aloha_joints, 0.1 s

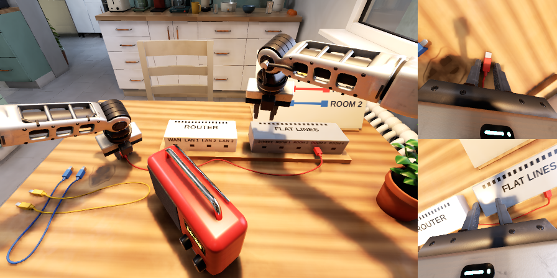R joints 92 17 -94 64 -105 78 -122, 623 -113 901, 35 -9 -93, -16 -99 3, 34. L joints 83 46 -104 84 61 -69 93, 551 326 773, 29 28 -91, 70 -71 0, 27. Torso joints 342. Base. Camera 124 8 1224, 76 7 -65, 9 -100 0
[1.445, 0.802, -1.819, 1.467, 1.071, -1.211, 1.616, 0.24, 1.610, 0.300, -1.643, 1.121, -1.836, 1.363, -2.124, 0.31, 0.342, 0.000, 0.000, 0.000]

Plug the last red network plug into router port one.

[1.452, 0.808, -1.815, 1.480, 1.074, -1.222, 1.617, 0.24, 1.610, 0.301, -1.643, 1.122, -1.836, 1.363, -2.123, 0.31, 0.342, 0.000, 0.000, 0.000]
